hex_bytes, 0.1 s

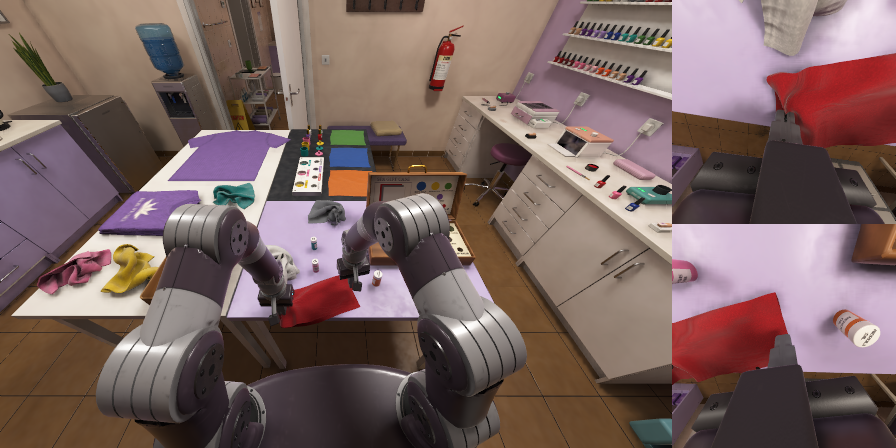R 53 682 398, 0 100 1, 97 0 23, 0. L -176 719 319, 0 100 -1, 100 0 0, 2. Base. Camera 1533, 0 71 71, 100 0 0

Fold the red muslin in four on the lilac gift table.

800809859800800800FFF800800800800800800FFF800800800
